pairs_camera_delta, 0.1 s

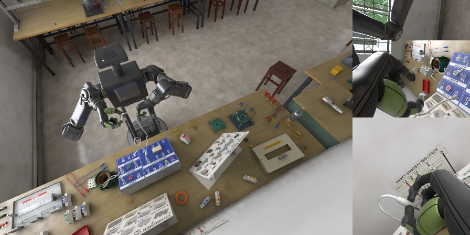R -234 18 715, 97 22 9, -15 85 -50, 0, tips 20 35 106, 22 55 108, 6 45 63, -10 43 56, -22 42 51. L -169 14 865, -8 91 40, 98 14 -12, 25, tips 15 -19 124, 15 -75 125, 6 -44 74, -10 -40 66, -21 -39 59. Base. Camera 2018, -4 -51 -86

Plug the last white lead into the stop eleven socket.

R: position x=+0 y=+0 z=+0 grip=+1 thumb thumb_x=+1 thumb_y=+12 thumb_z=-6 index index_x=-1 index_y=-10 index_z=-7 middle middle_x=+0 middle_y=+0 middle_z=+0 ring ring_x=+0 ring_y=+0 ring_z=+1 little little_x=+0 little_y=+0 little_z=+0 | L: position x=-1 y=-2 z=-1 grip=+1 thumb thumb_x=+0 thumb_y=+0 thumb_z=+0 index index_x=+0 index_y=-1 index_z=+0 middle middle_x=+0 middle_y=+0 middle_z=+0 ring ring_x=+0 ring_y=+0 ring_z=+0 little little_x=+1 little_y=+0 little_z=+0 | base forward=+0 left=+0 turn_left=+0.0
